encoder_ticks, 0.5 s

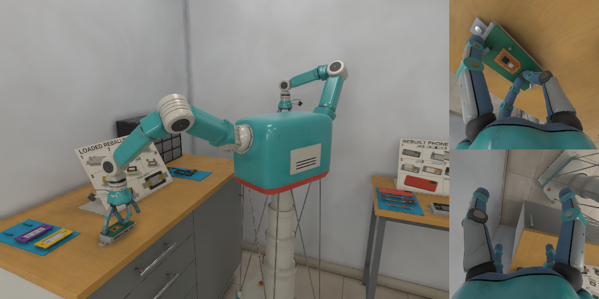R joints -1 146 12 119 -35 71 116, 318 -344 263, 0 0 -100, 0 100 0, 126, tips 0 -73 123, 72 0 123, 0 72 123, -72 0 123. L joints 61 133 -110 101 -62 50 -6, 112 699 38, -1 0 -100, 87 49 -1, 2, tips 0 7 123, 78 0 120, 0 -9 123, -78 0 121. Torso joints 469. Base. Camera -831 907 536, 79 -55 -26, -58 -82 -2
2042,3713,2182,3398,1645,2858,3366,126,0,-73,123,72,0,123,0,72,123,-72,0,123,2743,3564,799,3194,1340,2622,1982,2,0,7,123,78,0,120,0,-9,123,-78,0,121,469,0,0,2048

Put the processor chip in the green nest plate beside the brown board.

2041,3713,2183,3398,1646,2858,3367,126,0,-73,123,72,0,123,0,72,123,-72,0,123,2743,3562,798,3194,1340,2622,1983,20,0,17,124,97,0,108,0,-15,124,-95,0,109,469,0,0,2048
